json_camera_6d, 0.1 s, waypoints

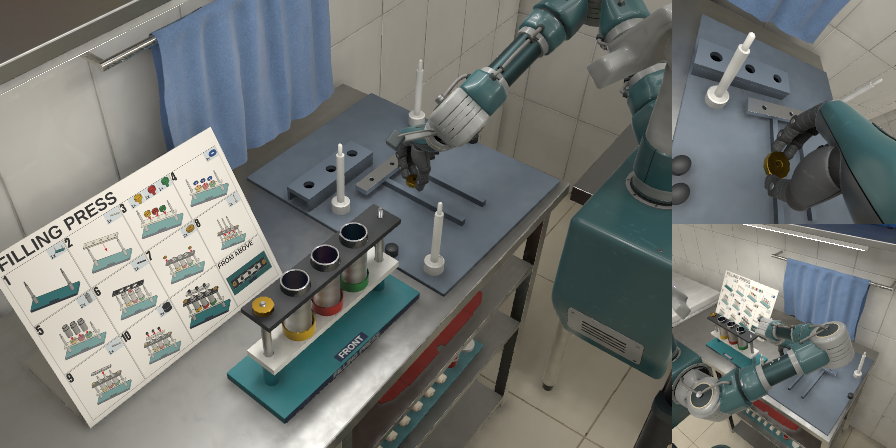R 143 -86 1418, 2 73 69, -38 -63 68, 25, tips 16 25 124, 24 64 126, 6 65 125, -10 41 57, -22 42 51. Base. Camera 1036, -1 -73 -68
{"arm": {"position": [0.143, -0.086, 1.418], "rotation": [-0.925, 0.273, -0.265, -0.380, -0.629, 0.678], "gripper": 0.025, "thumb": [0.016, 0.025, 0.124], "index": [0.024, 0.064, 0.126], "middle": [0.006, 0.065, 0.125], "ring": [-0.010, 0.041, 0.057], "little": [-0.022, 0.042, 0.051]}, "base": [0.000, 0.000, 0.000]}

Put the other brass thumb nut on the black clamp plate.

{"arm": {"position": [0.129, -0.096, 1.392], "rotation": [-0.882, 0.329, -0.337, -0.471, -0.597, 0.649], "gripper": 0.011, "thumb": [0.016, 0.042, 0.120], "index": [0.023, 0.056, 0.124], "middle": [0.006, 0.056, 0.122], "ring": [-0.010, 0.041, 0.057], "little": [-0.021, 0.042, 0.051]}, "base": [0.000, 0.000, -0.001]}
